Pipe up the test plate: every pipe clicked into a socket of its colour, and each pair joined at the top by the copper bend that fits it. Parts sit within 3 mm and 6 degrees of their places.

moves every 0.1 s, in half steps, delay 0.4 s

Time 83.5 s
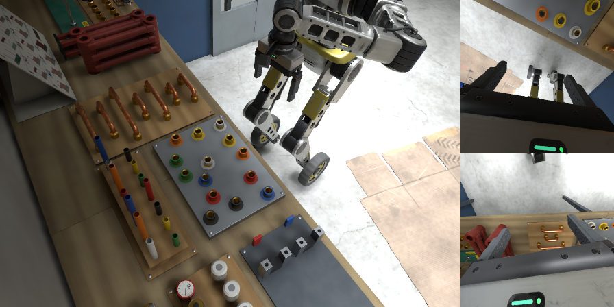C554 R497658512500600500569500427110e479616580 L540669427500600500431500573110e609632422

hold
B500500503
B500500512
B500500524
L502500498 B500500536
R500500498 B500500546
B500500555
R502500498 B500500564
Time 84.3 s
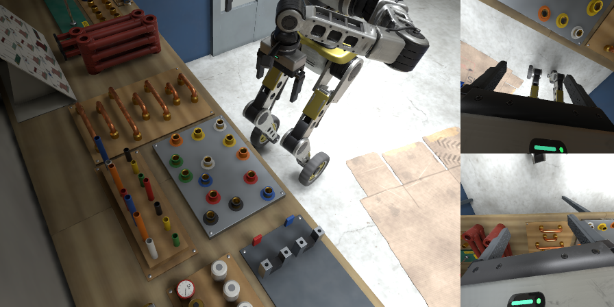C554 R498658508500600500571500430110e477616576 L544669425500600500429500570110e614632422

L502500500 B500500571
B500500575
B500500578
L500500500 B500500579
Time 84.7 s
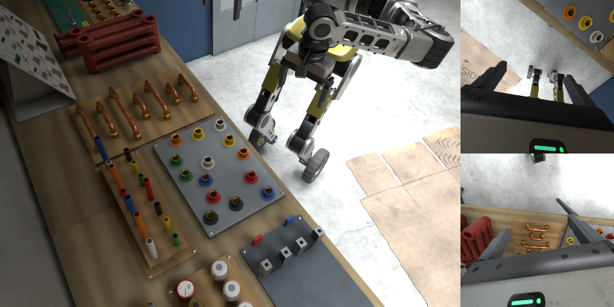C554 R504659493500600500581500442110e473616557 L563669419500600500419500558110e633632427

B500500578
B500500575
B500500571
B500500565
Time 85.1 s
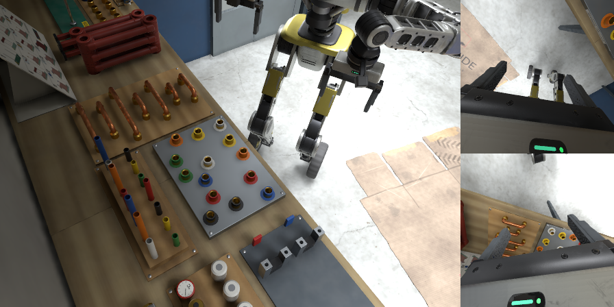C554 R518658474500600500593500462110e473616529 L593669415500600500407500538110e658632439

B500500557
B500500547
R498500500 L498500500 B500500537
B500500526
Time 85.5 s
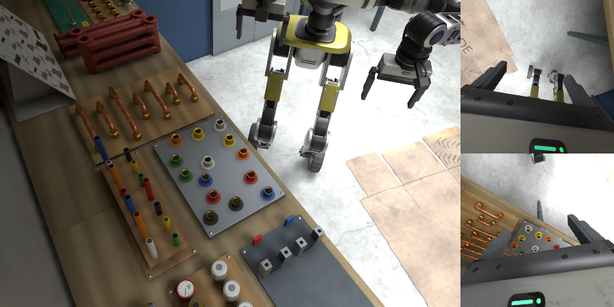C554 R534658460500600500599500483110e479616504 L620669418500600500401500517110e679632456

L498500500 B500500514
R498500502 L496500499 B502500504
B509500499
B520500499
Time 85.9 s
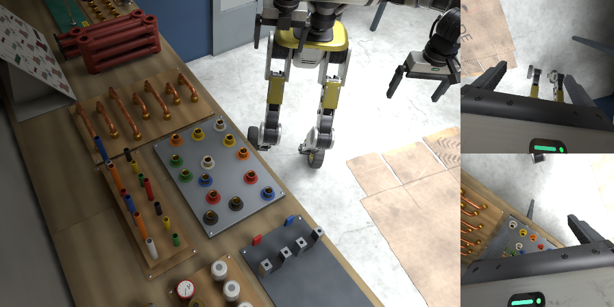C554 R544658454500600500600500495110e484616491 L634669422500600500400500506110e688632466

B532500500
B541500500
B549500500
B556500500
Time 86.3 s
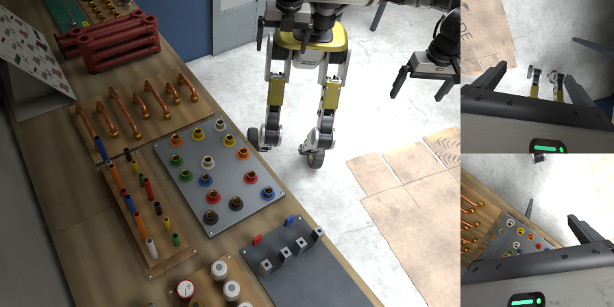C554 R544658450500600500600500495110e484616487 L634669419500600500400500505110e688632463

B562500500
B566500499
B568500499
B568500500
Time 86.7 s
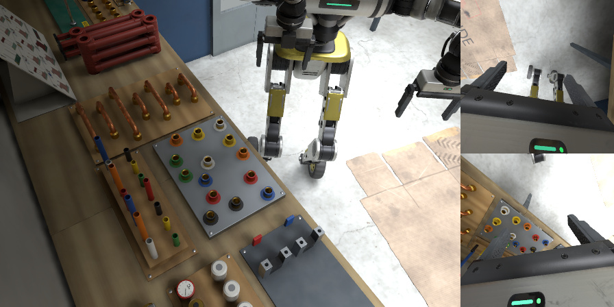C554 R543658430500600500600500495110e483616467 L633669398500600500400500505110e687632443

B566500500
B564500500
B559500500
R500500500 B553500500
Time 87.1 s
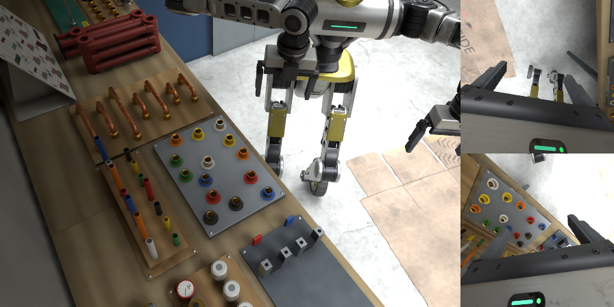C554 R542658401500600500600500495110e481616438 L631669369500600500400500505110e685632414

B545500499
B537500499
B527500500
B516500500
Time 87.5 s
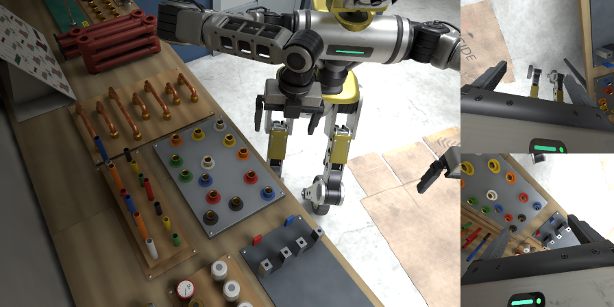C554 R541659375500600500600500495110e480616412 L630669343500600500400500505110e684632388

hold
B500500493
B499500481
B500500467
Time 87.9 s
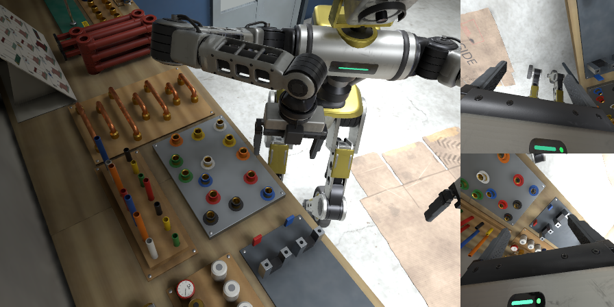C554 R540659362500600500600500495110e479616400 L629669330500600500400500505110e683632375

L498500498 B501500455
R498500502 B501500445
L498500500 B501500436
B500500430
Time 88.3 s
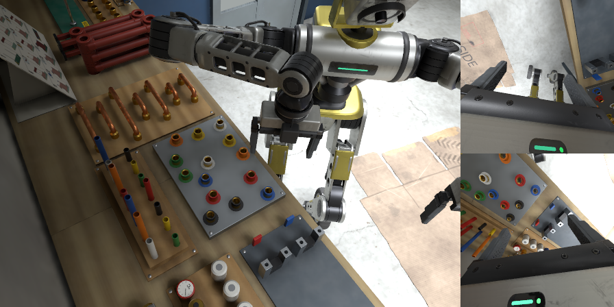C554 R535658366500600500599500490110e477616406 L623669329500600500401500510110e679632371

L498500500 B500500425
B500500423
B500500423
B500500425
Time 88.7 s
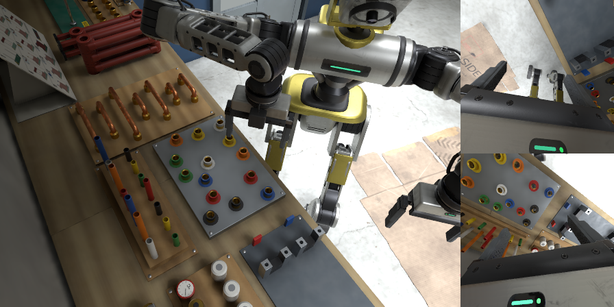C554 R522658375500600500597500474110e472616421 L603669325500600500403500526110e668632359

B500500430
B500500437
B500500446
L502500500 B500500457
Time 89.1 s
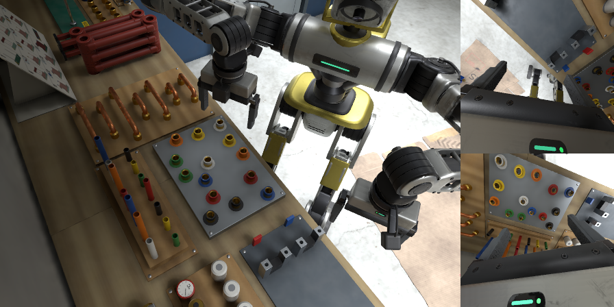C554 R505658394500600500587500450110e468616455 L570669325500600500413500550110e639632341

B500500468
B500500481
R500500498 L502500498
hold
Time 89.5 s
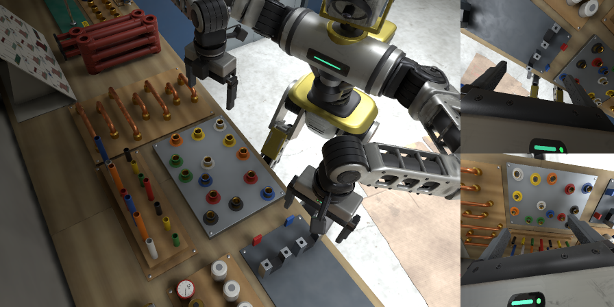C554 R497658409500600500577500437110e470616475 L550669330500600500423500563110e620632334

hold
hold
R500500500
hold
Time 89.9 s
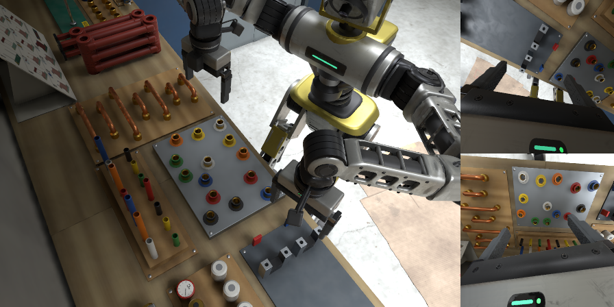C554 R495658412500600500575500434110e471616478 L546669331500600500425500566110e616632333

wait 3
R499500496500504500500
R498498489498510502500
R495496481496518501500
R490496472494526501500e499506482
R488496464494534501500e496510475
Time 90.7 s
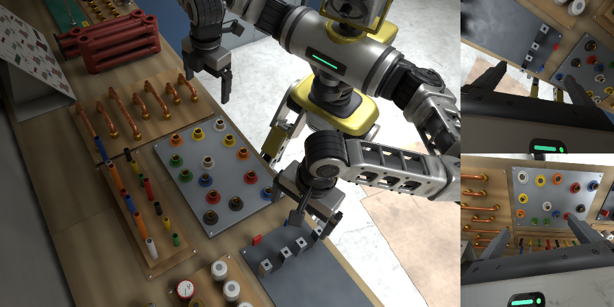C554 R495658411500600500575500434110e471616478 L546669331500600500425500566110e616632333

R487494455492542501500e499508469
R486492447490550500500e501504466
R485492441488556500500e502506462
R484494435486562498500e501512458
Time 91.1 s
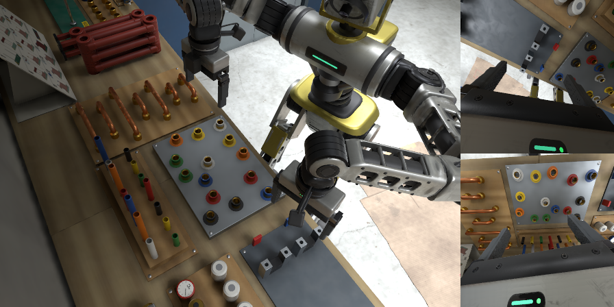C554 R494658407499600497564498423110e471617474 L546669331500600500425500566110e616632333

R483496430485568496500e501516456
R483496428483572491500e503518454
R483498426483574489500e506520452
R483502426484576487500e508520451
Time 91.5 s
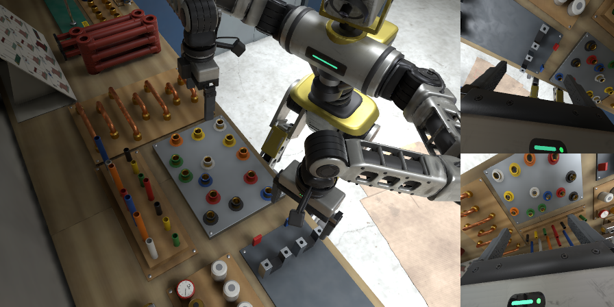C554 R491656397497600491536493407110e471618468 L546669331500600500425500566110e616632333

R485504429484578485500e508524451
R484508433484578483500e507530453
R486512435487578482500e512528451
R487514439487576480500e511530455
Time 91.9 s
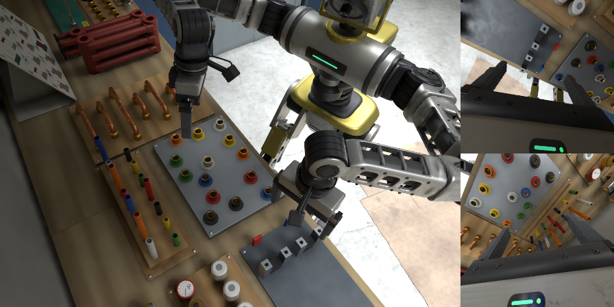C554 R487655382495598482484482403110e472621458 L546669331500600500425500566110e616632333

R489516444489572480500e512528459
R490520450491568480500e514526464
R491522456493562481500e513528470
R492522462493556483500e510526473
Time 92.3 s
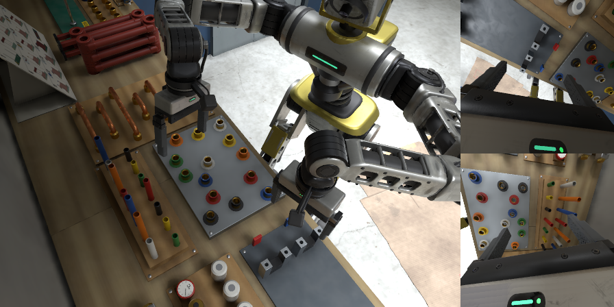C554 R484657367495597475432478430110e474627448 L546669331500600500425500566110e616632333

R493522468494550485500e509522479
R496520475496542487500e509518481
R497516479498532489500e511516481
R496512485497524491500
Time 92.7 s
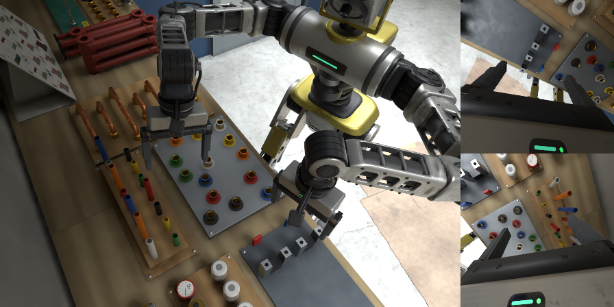C554 R482661356496596471404488474110e477633439 L546669331500600500425500566110e616632333

R499508492499514494500
R501502496500506498500
R500502498500502500500
hold
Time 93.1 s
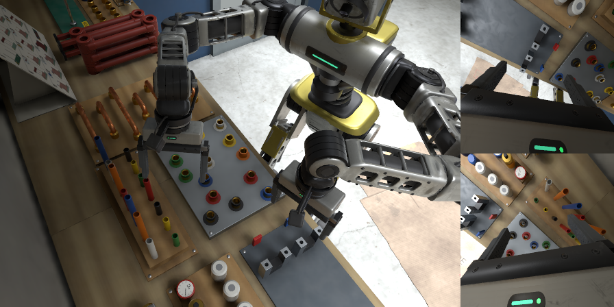C554 R480666350496595470400498508110e479638434 L546669331500600500425500566110e616632333

hold
R496502499500500500460 L504500501
R483514491500500500460 L526498504
R468532483500500500460 L551498510
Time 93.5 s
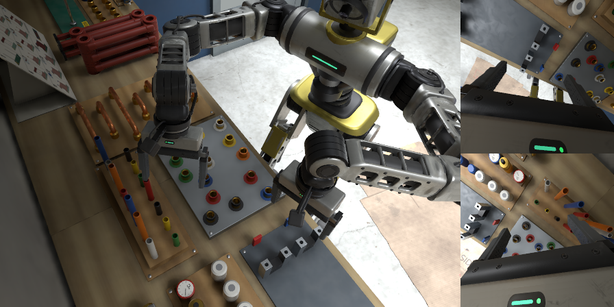C554 R480667349496595469401500513110e479638434 L546669331500600500425500566110e616632333

R467560481500500500462 L577496514
R474584484 L592494519
R483598489 L600494520
R489598494 L600496520
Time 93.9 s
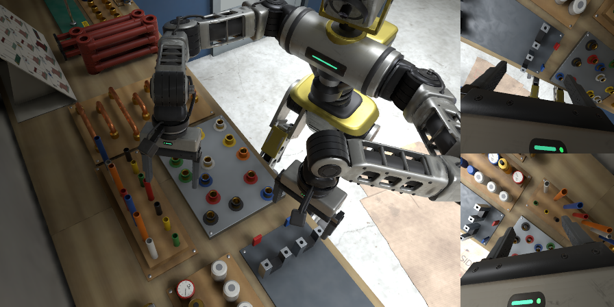C554 R478669348496595469401500513064e480639433 L550669332500600500425500566110e621632332

R495582495 L600494520
R498564498 L598494520e590510530
R500542500 L587496516
R500526500 L569496513
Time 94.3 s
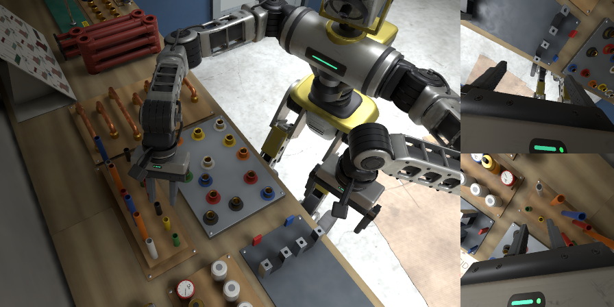C554 R473687345496595470401500513036e480649432 L569668335500600500425500566110e641635334

L547498509
R500504500 L529498507
R500500500
L504500501
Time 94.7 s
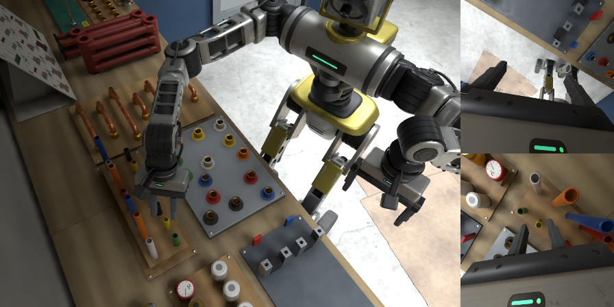C554 R472699344496595469401500513036e479653433 L589667339499600500425500566110e658638341

hold
hold
R500526500
R500550500
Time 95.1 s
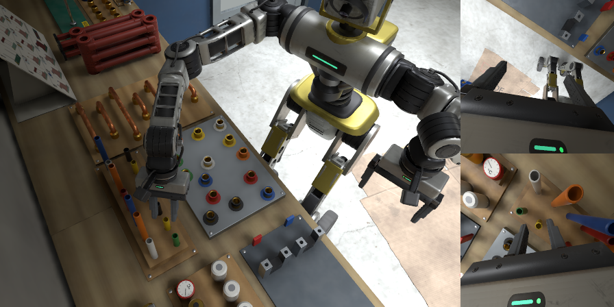C554 R472700344496595469401500513036e479654433 L594667340500600500425500566110e661639342

R500556500
R502542500
R502524500
hold
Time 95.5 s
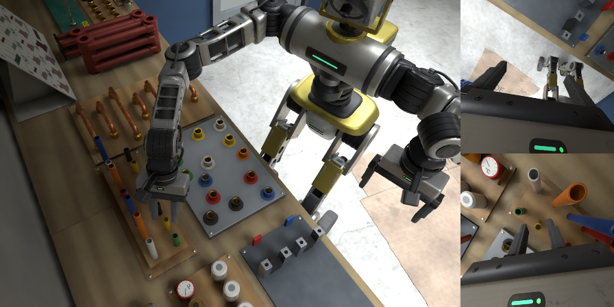C554 R472704344496595469401500513036e480655433 L594667340500600500425500566110e661639342

hold
R500500500500498500464
hold
R500500500500500500500
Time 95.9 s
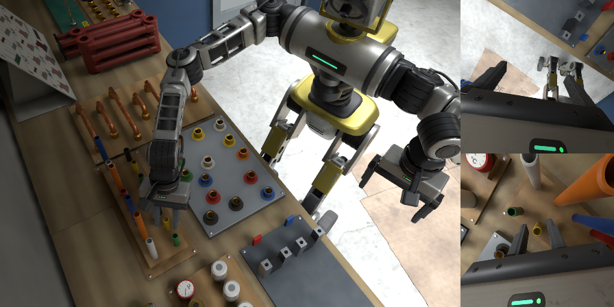C554 R472711344496595469401500513036e480659433 L594667340500600500425500566110e661639342

hold
R500496500
R500472500
R500446502
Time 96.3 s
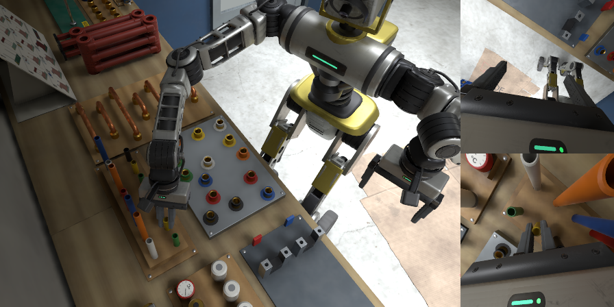C554 R472711344496595469401500513014e480659433 L594667340500600500425500566110e661639342

R506438511500494500500
R514444527500488500500
R528454553500478500500
R542462578500468500500
R550472593502462498500
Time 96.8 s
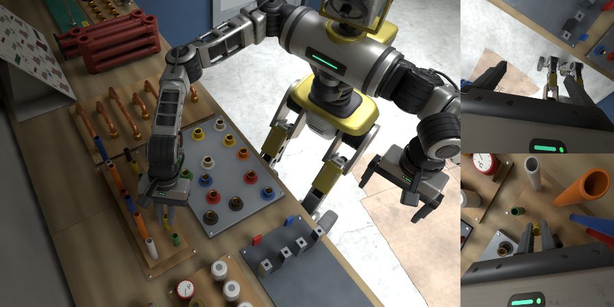C554 R472705344496595469401500513014e479656433 L594667340500600500425500566110e661639342

R551482597502460498500
R551488597502460498500
R553492598500460498500
R553496598500462498500
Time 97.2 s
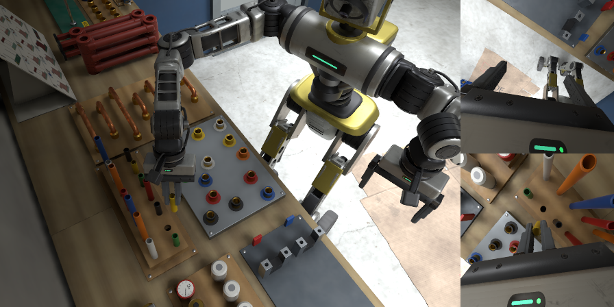C554 R480694357501595468400499494014e470653447 L594667340500600500425500566110e661639342

R553498599502462498500
R553502599502460500500
R551504599502460500500
R551510599502460498500
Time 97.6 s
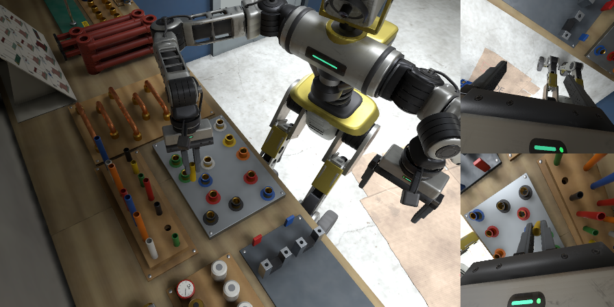C554 R491691378510595470406499465014e465654464 L594667340500600500425500566110e661639342

R551516597502462498500
R547522586500464498500
R541526575500468498500
R528528551500478498500
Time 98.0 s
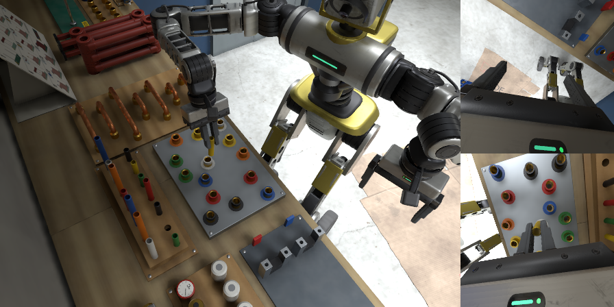C554 R502692399518595475420499440014e464655479 L594667340500600500425500566110e661639342

R514528527502488500500
R504518511
R502506502
hold
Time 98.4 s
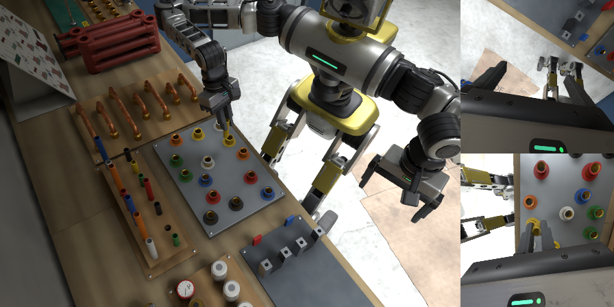C554 R511696416524595480437499423014e465657491 L594667340500600500425500566110e661639342

hold
R498508500
R498518500
R500524500
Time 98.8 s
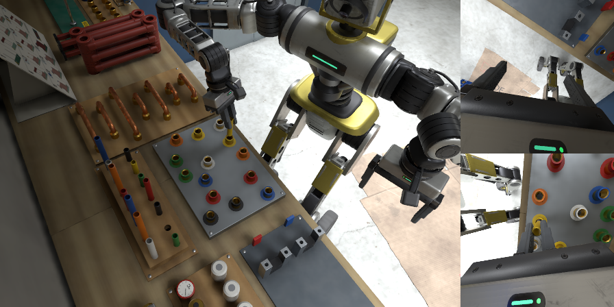C554 R512699418524595482439500421014e465657491 L594667340500600500425500566110e661639342

R500526498
R500530500
R500530500
R500528500
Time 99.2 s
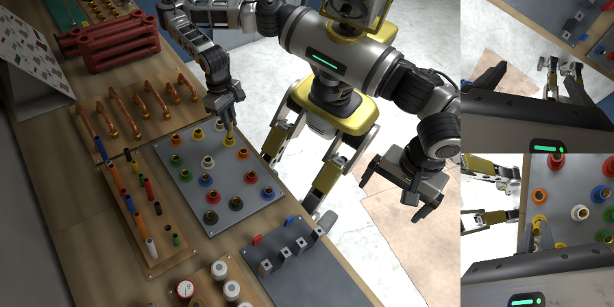C554 R512703418524595482439500421014e466659492 L594667340500600500425500566110e661639342

R500526500
R500530500
R500538500500500498500
hold
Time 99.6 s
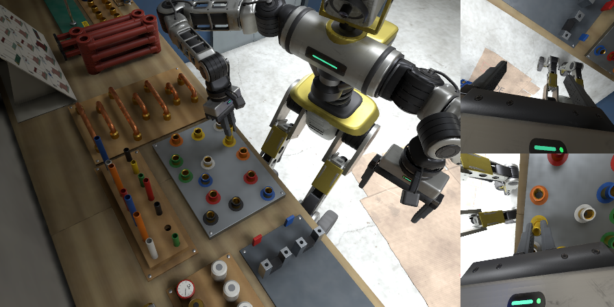C554 R512708418524595481439500421014e466661492 L594666340500600500425500566110e661639342

R500534500 L496500497
R500524500502500500500
R500512500
R500504500
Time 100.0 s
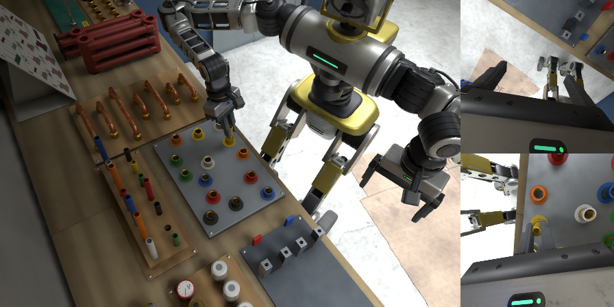C554 R512708418525595481439499420014e466661493 L595667340500600500425500566110e661639342

R500496500
hold
R500494500
hold
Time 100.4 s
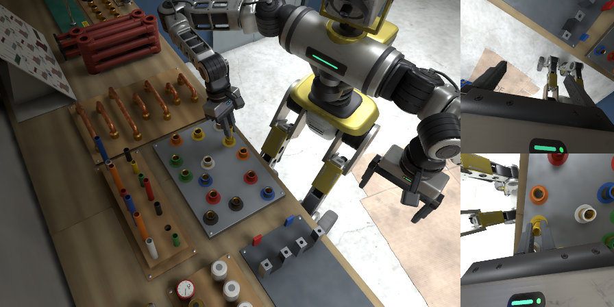C554 R512708418525595481439500420014e466661493 L594667340500600500425500566110e661639342

hold
R500498500500500500522
hold
hold
R500496500
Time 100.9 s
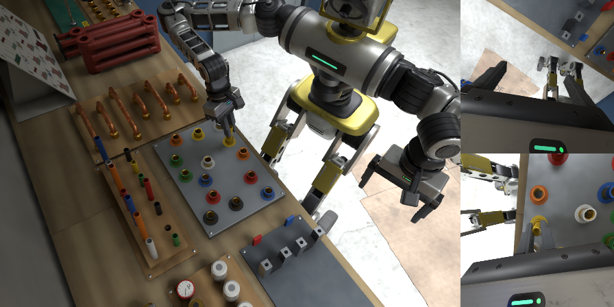C554 R512708418525595481439500420014e466661493 L594666340500600500425500566110e661639342

R500472500
R498444500500502500500e495472495
R487426494502508502500
R472426485502516502500
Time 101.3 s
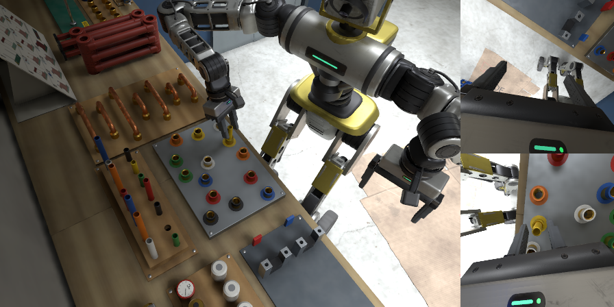C554 R512707418525595481439500420036e466661493 L594667340500600500425500566110e661639342

R447438473502528500500
R427452464502536500500
R413466458504538503500
R410476455504538503500
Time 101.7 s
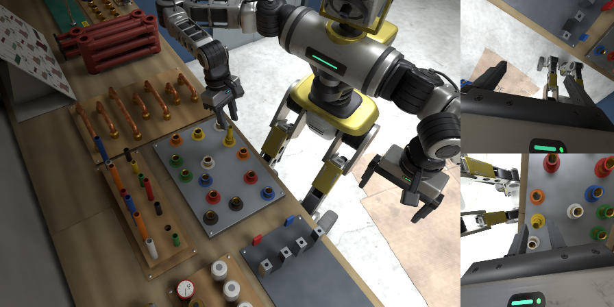C554 R509693417522595480435500424036e465655491 L594667340500600500425500566110e661639342

R408486455504538503500
R406494455504538503500
R406502453503538505500
R406506455504538503500
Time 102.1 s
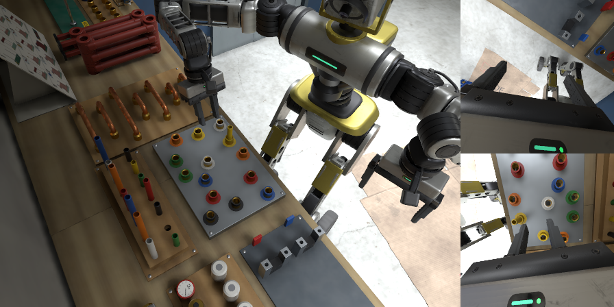C554 R494686410517596477419501442036e464652489 L594667340500600500425500566110e661639342

R408512455504538503500e499496467
R408520457502538502500e500492464
R410530457502538502500e501500456
R415538460504538503500
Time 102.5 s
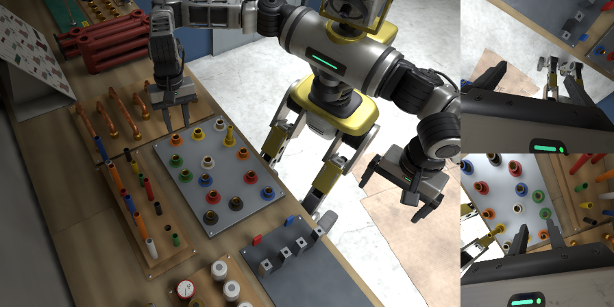C554 R472685399508597477405501470036e464652481 L594667340500600500425500566110e661639342

R432546467504534503500
R449550476502528502500
R470546485502518502500
R487534494500508500500
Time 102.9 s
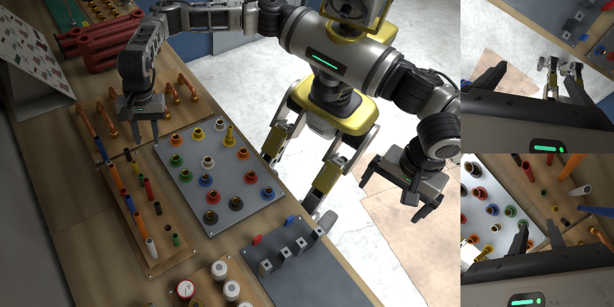C554 R453690390501598478400501498036e464652472 L594667340500600500425500566110e661639342

R498518498
R500506500
R500500500500500502500
hold
